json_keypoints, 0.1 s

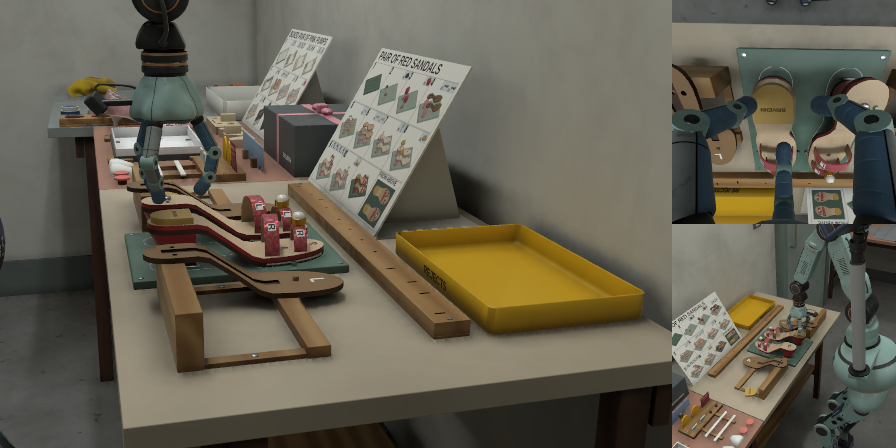R 295 -27 118, 1 0 -100, 49 87 1, 60, tips 0 -38 146, 33 19 147, -33 19 147. Base. Camera 191 -1159 377, 27 92 -27, 96 -28 1
{"arm": {"points": [293.9, -27.7, 238.2, 275.4, -62.3, 117.9, 314.7, 7.9, 118.6], "thumb": [0.0, -38.4, 146.4], "index": [33.4, 19.0, 146.6], "middle": [-32.9, 18.7, 146.8]}, "base": [0.0, 0.0, 0.000]}

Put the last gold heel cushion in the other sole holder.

{"arm": {"points": [293.0, -40.7, 239.2, 273.4, -76.4, 119.4, 313.5, -6.9, 119.0], "thumb": [0.0, -38.5, 146.4], "index": [33.1, 18.5, 146.6], "middle": [-32.7, 18.0, 146.7]}}
